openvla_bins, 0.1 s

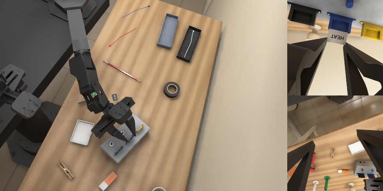R -348 35 614, -15 43 89, 41 -79 46, 66. L -41 130 732, 55 75 38, 66 -66 35, 26. Camera 810, 12 -41 -90

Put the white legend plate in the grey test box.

128 128 128 128 128 128 255 127 129 131 129 128 128 92
